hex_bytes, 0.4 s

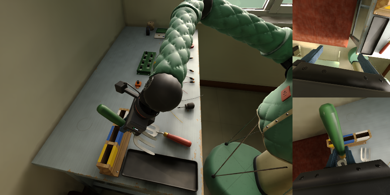R -89 423 263, -55 83 11, 21 0 98, 24. L -11 392 -56, 0 100 0, 28 0 96, 110. Camera 686, -3 74 67, 100 5 0

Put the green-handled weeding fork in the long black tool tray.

59C74A8797FC457805FFF7FF800800800800800000
